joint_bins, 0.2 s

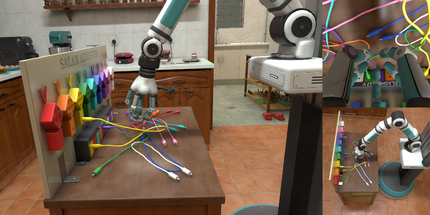R joints -2 35 111 -8 21 -19, 606 7 893, 22 -4 -98, 86 48 17, 33, tips 0 -24 147, 23 -8 147, 14 20 147, -14 20 147, -23 -7 146. Torso joints 722. Base. Camera 515 908 1184, 1 -96 -28, -100 0 -4

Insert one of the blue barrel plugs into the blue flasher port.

126 142 109 127 158 107 53 128 128 128 128 128 128 128 128 128 128 128 128 128 128 128 128 128 128 128
